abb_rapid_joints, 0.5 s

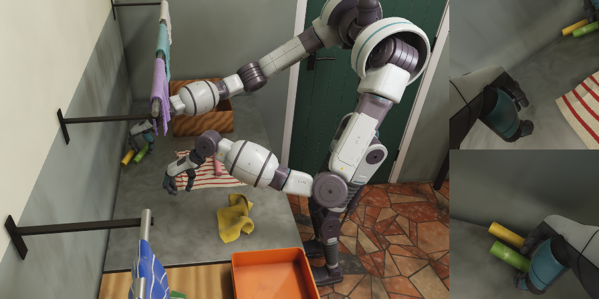R joints 58 9 -46 50 8 -65 56, 911 -112 835, 1 0 -100, 92 -38 1, 43, tips 21 26 153, 30 90 154, 6 90 154. L joints 34 28 -28 95 20 -74 28, 734 218 877, -1 0 -100, -100 -1 1, 29, tips 21 -33 153, 30 -83 154, 6 -83 154. Torso joints 567. Base. Camera 666 1351 1913, -7 -79 -60, -100 10 -1
T_ROB_R: MoveAbsJ [58.2,9.1,-45.6,50.4,8.4,-64.9,56.3], vmax, fine, tool0;
T_ROB_R: g_MoveTo 43.4;
T_ROB_R: Set_thumb [21.0,26.1,152.8];
T_ROB_R: Set_index [29.9,89.8,154.4];
T_ROB_R: Set_middle [5.8,90.1,154.2];
T_ROB_L: MoveAbsJ [34.1,27.6,-27.5,94.5,19.9,-73.7,27.9], vmax, fine, tool0;
T_ROB_L: g_MoveTo 29.4;
T_ROB_L: Set_thumb [21.4,-33.2,153.0];
T_ROB_L: Set_index [29.7,-83.1,154.5];
T_ROB_L: Set_middle [6.3,-82.9,154.1];
Set_torso [566.7];
Set_base [0.0,0.0,0.0];

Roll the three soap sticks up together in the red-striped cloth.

T_ROB_R: MoveAbsJ [57.5,9.1,-45.6,50.8,8.1,-64.8,56.7], vmax, fine, tool0;
T_ROB_R: g_MoveTo 43.9;
T_ROB_R: Set_thumb [21.2,25.9,152.8];
T_ROB_R: Set_middle [5.9,89.8,154.4];
T_ROB_L: MoveAbsJ [34.3,27.6,-27.5,94.5,19.9,-73.8,27.8], vmax, fine, tool0;
T_ROB_L: g_MoveTo 29.9;
T_ROB_L: Set_thumb [21.5,-32.9,153.0];
T_ROB_L: Set_index [29.7,-83.6,154.5];
T_ROB_L: Set_middle [6.3,-83.2,154.1];
Set_base [-0.2,0.0,0.0];
